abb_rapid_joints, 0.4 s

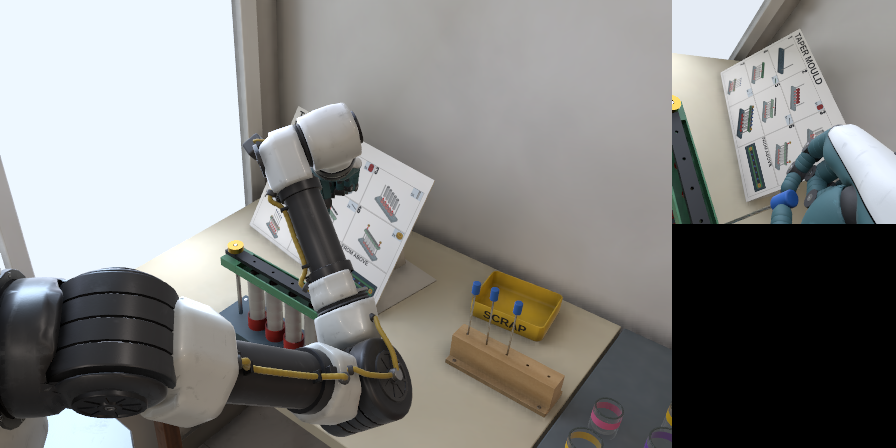R joints 24 43 116 36 -96 21, 490 -402 1121, 3 -3 -100, 99 -12 3, 3, tips 18 34 105, 18 58 108, 7 45 63, -10 43 55, -22 42 50. Torso joints 431. Base. Camera -426 -314 1729, 82 -10 -56, -11 -99 1
MoveAbsJ [24.0,42.9,115.6,35.9,-95.9,21.0], vmax, fine, tool0;
g_MoveTo 2.7;
Set_thumb [17.9,34.1,105.5];
Set_index [18.3,58.4,107.8];
Set_middle [6.6,45.3,62.8];
Set_ring [-10.0,42.7,55.5];
Set_little [-21.9,41.6,50.4];
Set_torso [430.6];
Set_base [0.0,0.0,0.0];

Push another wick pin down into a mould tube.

MoveAbsJ [23.1,41.8,116.4,35.3,-95.7,20.4], vmax, fine, tool0;
g_MoveTo 0.0;
Set_thumb [18.5,38.2,103.4];
Set_index [19.4,52.9,105.2];
Set_middle [6.6,44.9,63.1];
Set_ring [-10.4,42.6,55.5];
Set_little [-21.4,41.1,50.8];
